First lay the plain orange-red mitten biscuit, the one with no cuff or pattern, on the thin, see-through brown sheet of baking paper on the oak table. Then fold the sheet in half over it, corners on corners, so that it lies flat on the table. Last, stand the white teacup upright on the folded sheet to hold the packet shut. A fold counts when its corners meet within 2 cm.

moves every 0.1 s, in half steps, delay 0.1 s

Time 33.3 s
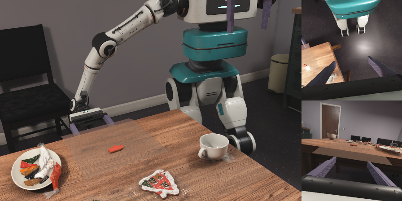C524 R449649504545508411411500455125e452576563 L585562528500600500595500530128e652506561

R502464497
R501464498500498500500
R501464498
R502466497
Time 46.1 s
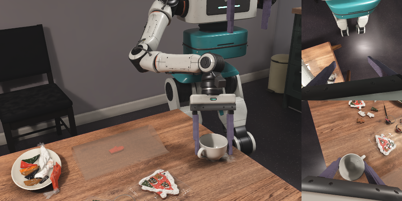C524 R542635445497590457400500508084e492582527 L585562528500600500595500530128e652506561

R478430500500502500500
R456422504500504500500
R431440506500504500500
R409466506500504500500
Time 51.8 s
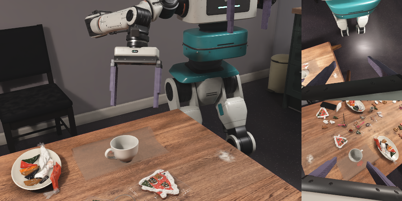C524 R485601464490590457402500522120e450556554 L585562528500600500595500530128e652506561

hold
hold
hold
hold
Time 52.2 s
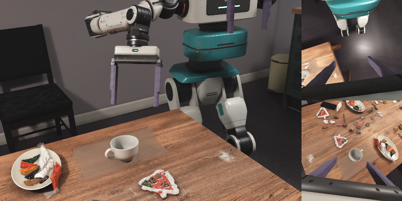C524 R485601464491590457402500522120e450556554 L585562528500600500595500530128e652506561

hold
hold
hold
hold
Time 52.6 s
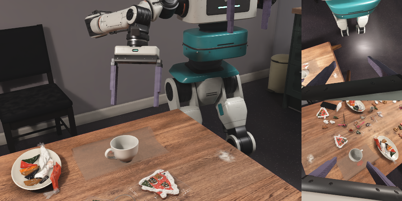C524 R485601464491590457402500522120e450556554 L586562528500600500595500530128e652506561

done
